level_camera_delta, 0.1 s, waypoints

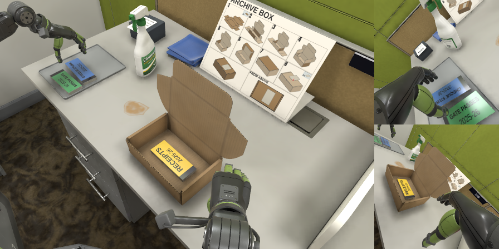R 76 607 304, 4 97 24, 18 -25 95, 96, tips 15 -12 123, 21 106 124, 4 106 126, -13 107 122, -28 104 102. L -428 682 929, -1 100 0, -76 -1 -65, 79, tips 15 0 124, 21 -94 126, 4 -94 125, -13 -94 122, -28 -96 107. Base. Camera 781, 1 76 65, 100 -1 0

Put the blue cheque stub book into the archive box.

R500500500500500500500t500500500i500500500m500500500r500500500l500499500 L508533506500500500491t500495500i500503500m500505500r500504500l500502501 B500500500
